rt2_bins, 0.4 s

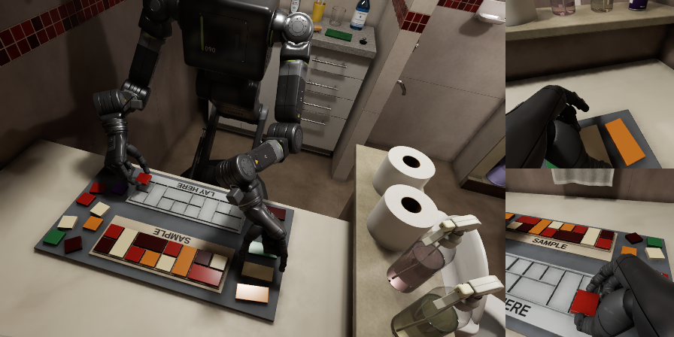R 492 -103 852, 0 58 -82, 100 -1 -1, 20, tips 15 22 124, 15 69 125, 6 44 68, -10 41 60, -21 40 54. L 653 288 869, 57 3 -82, 5 -100 0, 56, tips 15 2 125, 15 -95 126, 6 -44 74, -10 -40 66, -21 -39 59. Base. Camera 985 270 1515, -69 -8 -72, -23 97 11

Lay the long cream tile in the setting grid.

0 129 132 127 128 128 128 242 128 128 128 128 128 128 128 128 128 128 128 128 128 128 128 128 128 128 128 128 128 107 128 128 128 128 128 128 128 128 128 128 128 128 128 128 128 128 128 128
